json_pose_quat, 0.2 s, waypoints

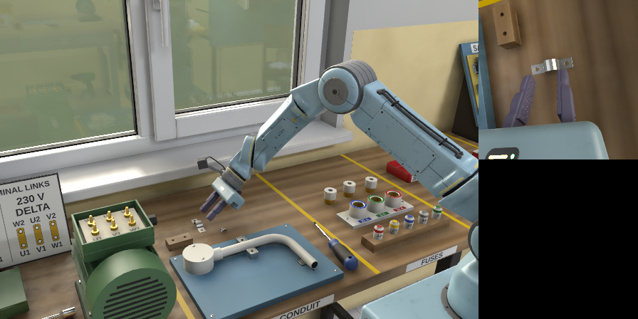R 618 350 38, 3 73 -68, 100 -4 1, 31. Base. Camera -311 760 651, 80 -43 -42, -47 -88 1
{"arm": {"position": [0.618, 0.350, 0.038], "rotation": [0.275, -0.660, -0.636, -0.290], "gripper": 0.031}, "base": [0.000, 0.000, 0.000]}

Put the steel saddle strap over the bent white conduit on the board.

{"arm": {"position": [0.620, 0.364, 0.026], "rotation": [0.281, -0.656, -0.640, -0.285]}}
